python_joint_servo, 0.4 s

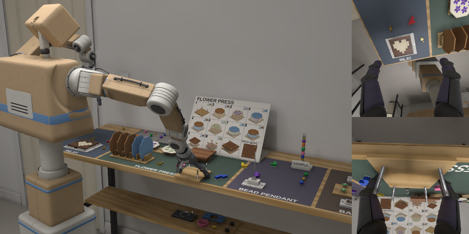R joints 76 77 -123 100 -7 -14 2, 403 -475 15, 57 9 -82, -15 99 0, 126, tips 0 -71 147, 0 71 147. L joints 124 20 -112 106 -72 28 -96, 370 176 261, 0 0 -100, 0 -100 0, 126, tips 0 75 146, 0 -74 147. Torso joints 597. Base. Camera -870 -1413 692, 75 61 -26, 63 -78 -1
right.servo_j([1.323, 1.350, -2.154, 1.739, -0.127, -0.247, 0.040])
right.gripper.move(0.126)
right.move_thumb(0.000, -0.071, 0.147)
right.move_index(0.000, 0.071, 0.147)
left.servo_j([2.170, 0.356, -1.949, 1.854, -1.264, 0.486, -1.673])
left.gripper.move(0.126)
left.move_thumb(0.000, 0.075, 0.146)
left.move_index(0.000, -0.074, 0.147)
torso.move(0.597)
base.move(0.000, 0.000, 0.000)

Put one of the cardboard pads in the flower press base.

right.servo_j([1.343, 1.366, -2.143, 1.760, -0.157, -0.252, 0.040])
right.move_thumb(0.000, -0.074, 0.147)
right.move_index(0.000, 0.074, 0.146)
